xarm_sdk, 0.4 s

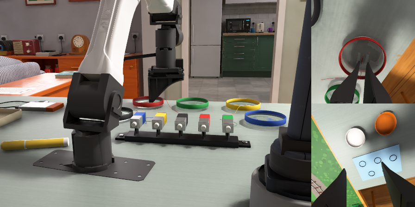R 398 -294 118, 3 0 -100, 1 100 0, 75. L 455 333 22, 0 0 -100, 95 30 0, 15. Camera -338 56 217, 92 31 -24, 31 -95 -2
right.set_servo_cartesian([397.8, -293.9, 118.4, 179.8, 1.9, 179.2])
right.set_gripper_position(850)
left.set_servo_cartesian([455.1, 333.4, 22.2, -179.9, 0.0, 107.3])
left.set_gripper_position(171)

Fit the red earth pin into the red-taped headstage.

left.set_servo_cartesian([453.2, 333.7, 18.4, -179.6, -0.2, 107.3])
